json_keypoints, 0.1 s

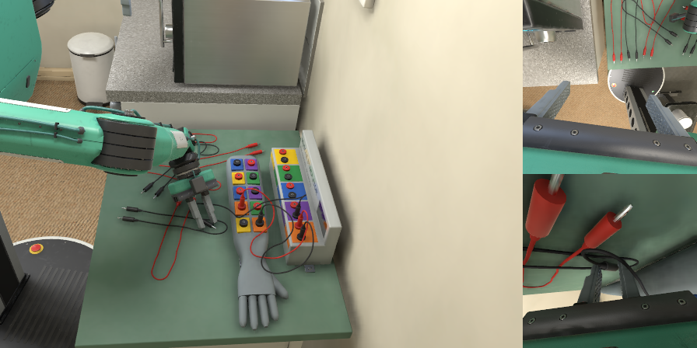R 582 -11 16, 48 -53 -70, 74 67 0, 24. L 320 329 412, 0 0 -100, 0 -100 0, 110. Camera 731 -821 931, -2 74 -67, 99 12 10
{"right": {"points": [523.8, 51.9, 99.4, 565.5, -26.3, 15.5, 598.3, 3.7, 15.6]}, "left": {"points": [320.0, 329.1, 531.6, 319.9, 263.8, 411.8, 319.9, 393.8, 411.4]}}

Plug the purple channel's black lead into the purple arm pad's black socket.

{"right": {"points": [523.9, 51.5, 98.4, 565.5, -26.6, 14.3, 598.4, 3.4, 14.4]}, "left": {"points": [320.6, 329.0, 531.4, 320.3, 263.7, 411.5, 320.3, 393.7, 411.3]}}
